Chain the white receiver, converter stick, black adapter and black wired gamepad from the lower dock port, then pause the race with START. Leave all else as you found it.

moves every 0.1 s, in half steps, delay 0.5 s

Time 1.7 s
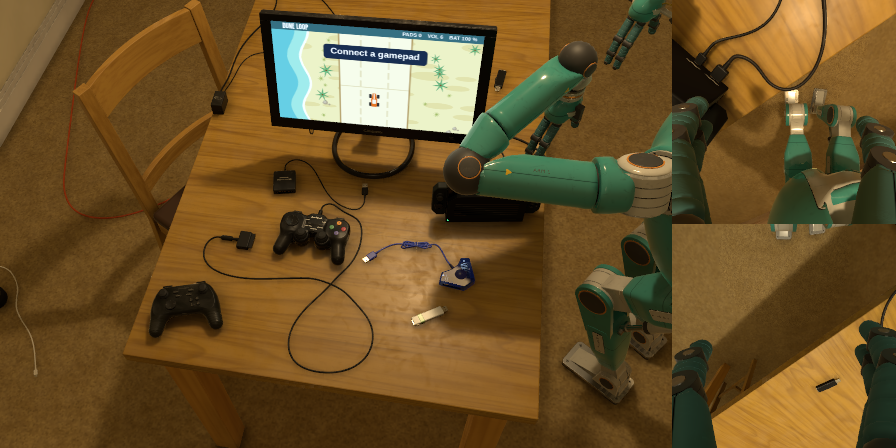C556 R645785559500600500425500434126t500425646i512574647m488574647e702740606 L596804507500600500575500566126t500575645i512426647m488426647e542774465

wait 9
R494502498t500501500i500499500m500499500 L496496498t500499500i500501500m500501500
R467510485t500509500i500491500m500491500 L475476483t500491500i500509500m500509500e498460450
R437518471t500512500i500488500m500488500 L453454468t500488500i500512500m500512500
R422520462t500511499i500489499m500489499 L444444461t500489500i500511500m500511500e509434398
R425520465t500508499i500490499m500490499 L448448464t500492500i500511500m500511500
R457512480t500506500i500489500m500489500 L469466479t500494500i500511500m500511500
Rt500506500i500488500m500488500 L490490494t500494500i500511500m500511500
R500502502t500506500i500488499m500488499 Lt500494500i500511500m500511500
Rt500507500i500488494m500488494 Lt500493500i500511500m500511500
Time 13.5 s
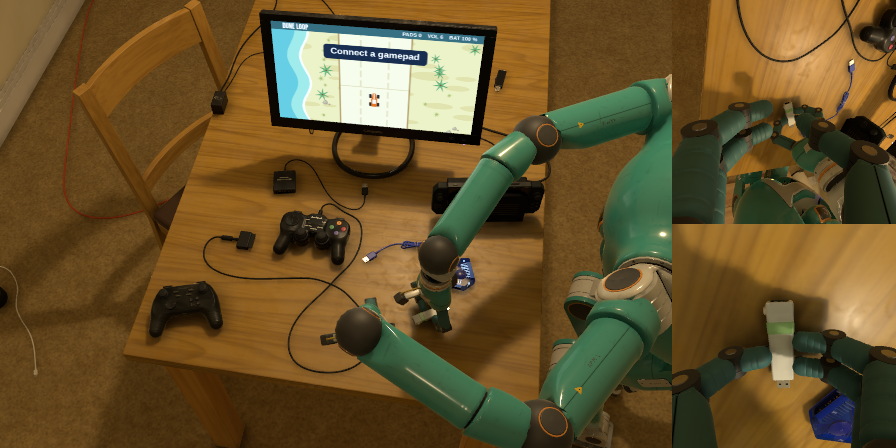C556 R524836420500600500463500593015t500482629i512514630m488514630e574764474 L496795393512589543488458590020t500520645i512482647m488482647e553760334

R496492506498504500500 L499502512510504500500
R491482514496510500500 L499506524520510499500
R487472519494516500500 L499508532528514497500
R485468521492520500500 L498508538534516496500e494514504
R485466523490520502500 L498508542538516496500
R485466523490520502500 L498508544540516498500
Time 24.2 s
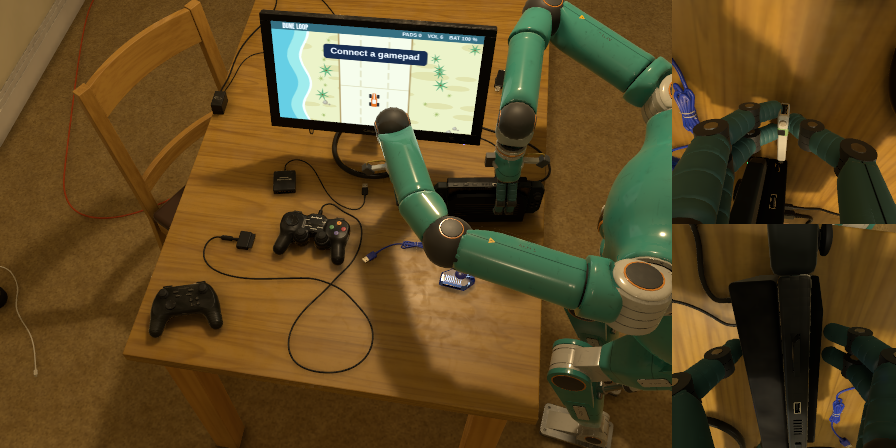C556 R565819484500600500496500400069t500456644i512542645m488542645e590756554 L515829490515599494502506600002t500510644i512490646m488490646e529771423

Rt500502497i500495498m500495498
Rt500503497i500501500m500500501
Rt500505502i500497499m500497499
Rt500509502i500493498m500493498
Rt500513500i500489497m500489496
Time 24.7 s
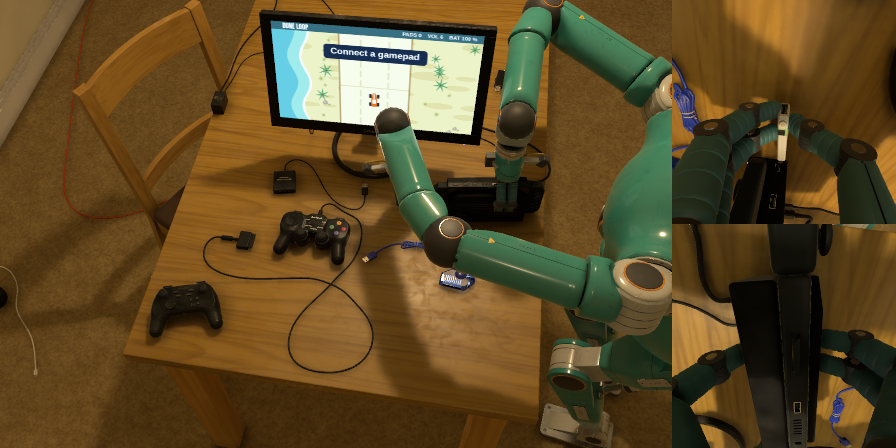C556 R565819484500600500496500400053t500463634i512533632m488533632e590756554 L515829490515599494502506600002t500510644i512490646m488490646e529771423

hold
R500504500t500513495i500488495m500488495e502494500
R500506500
Rt500513495
R500504500m500489496
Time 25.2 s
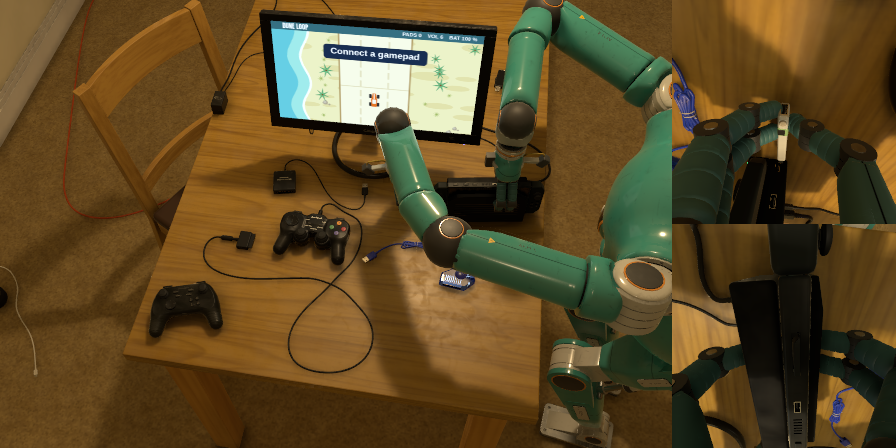C556 R565819484500600500496500400050t500465634i512532632m488532632e590756554 L515829490515599494502506600002t500510644i512490646m488490646e529771423

Lt500474485i500524487m500525487
hold
L502502500
L510506496
L518508493500500502500
L518506493
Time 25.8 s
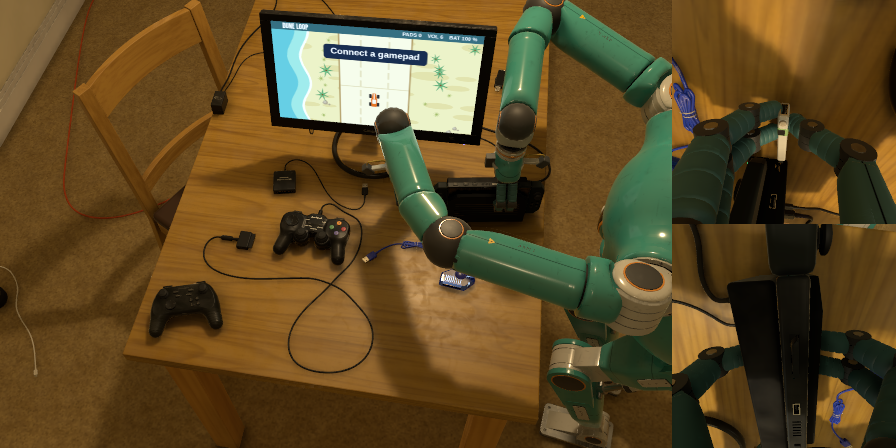C556 R565819484500600501496501400048t500466633i512531631m488531631e590755554 L515829490515599494502506600002t500510644i512490646m488490646e529772423

L516504497
hold
hold
L500500500
Ri500490497
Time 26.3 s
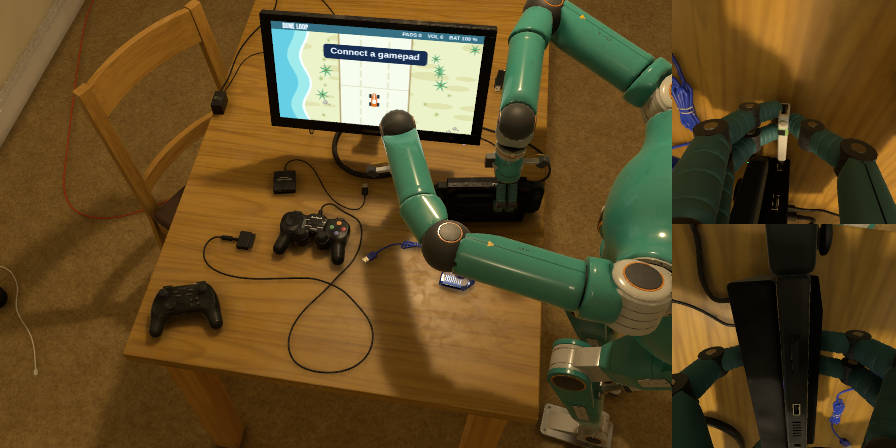C556 R565819484500600500496500400048t500466633i512531631m488531631e590755554 L518830489514599494502506600002t500510644i512490646m488490646e528772421

hold
L502500500
L504500500
L506500500
L506500500
L506500500500502500500
L506500500
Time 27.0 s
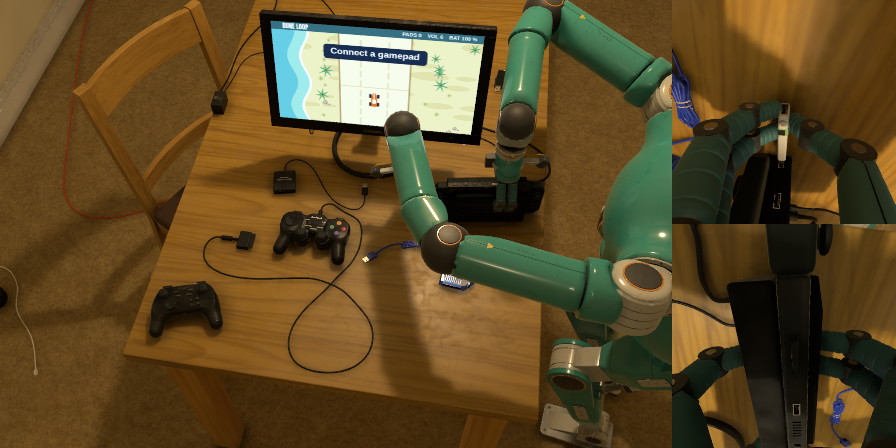C556 R565819484500600500496500400048t500466633i512531631m488531631e590755554 L519831489514599494502506600002t500510644i512490646m488490646e528772420

hold
hold
L502496500
L502494500500502500500
L502494500
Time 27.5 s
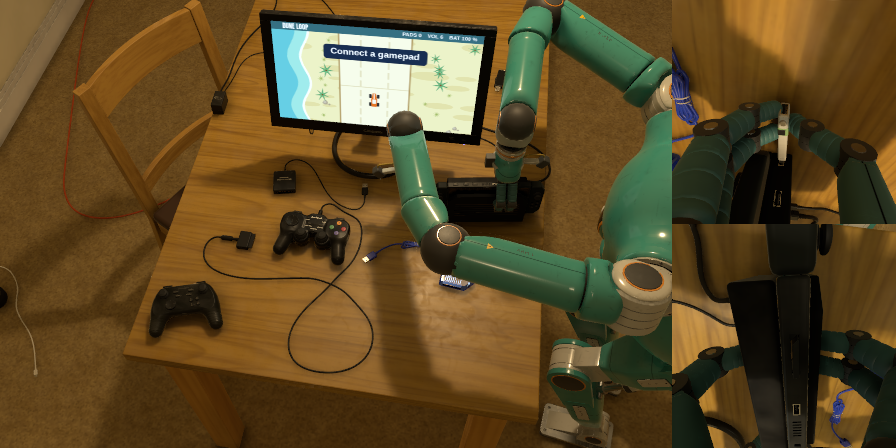C556 R565819484500600500496500400048t500466633i512531631m488531631e590755554 L521831489514599494503506600002t500510644i512490646m488490646e528772420

L500494500
L502498500500500496500
L502502500498500494500
L502506500498500492500
L504506500500500490500
L504510500501502486500
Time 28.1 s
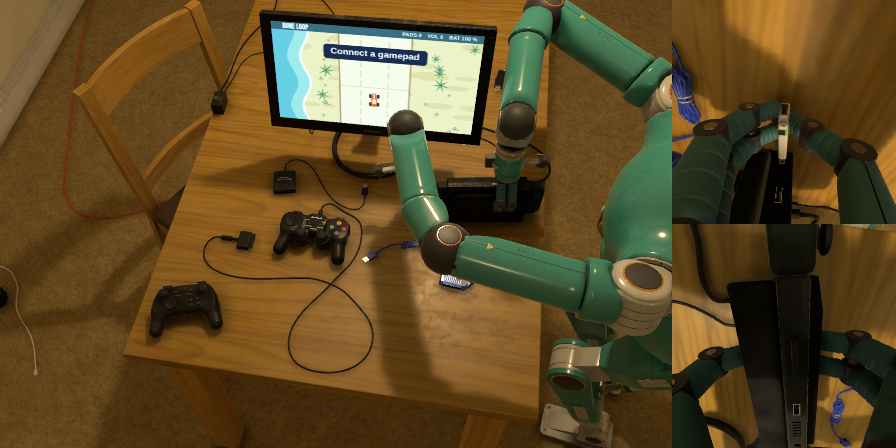C556 R565819484500600500496500400048t500466633i512531631m488531631e590755554 L521830489513599494503506600002t500510644i512490646m488490646e528772420

L506510500499502486500
L506508500498500490500
hold
hold
L504500500
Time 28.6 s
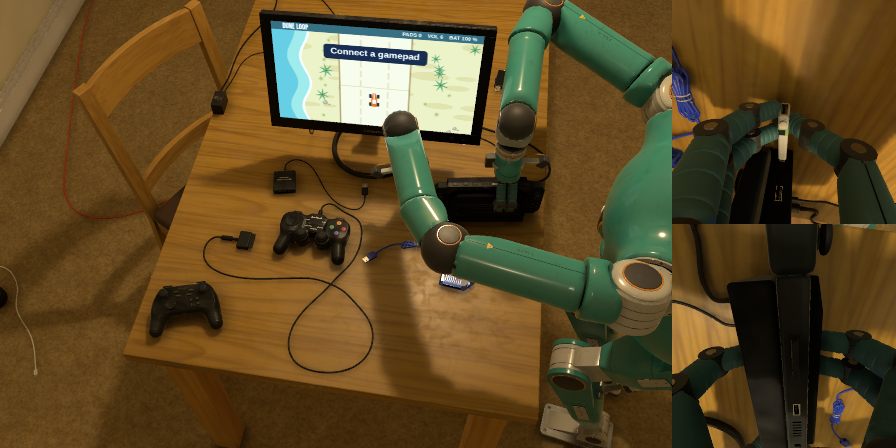C556 R565819484500600500496500400048t500466633i512531631m488531631e590755554 L521830489519598494503506600002t500510644i512490646m488490646e528773421

hold
L506502500500502498500
R498504500 L510504500500502494500
L512504501
R496502500 L514502501
L516500501
L518500501
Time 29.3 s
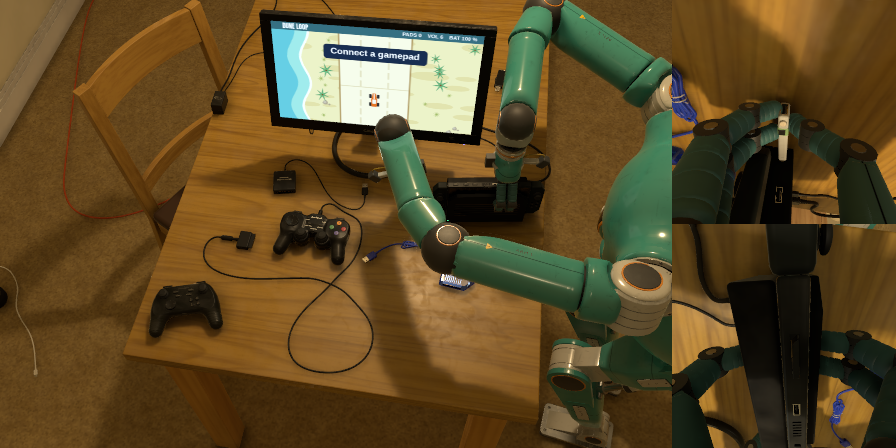C556 R565819484500600500496500400048t500466633i512531631m488531631e590755554 L521831489526596493504506600002t500510644i512490646m488491646e528775422

R494502500 L518502501
L518502501
L520502501
R492502502 L522500501
Lt500472482i500523488m500523488
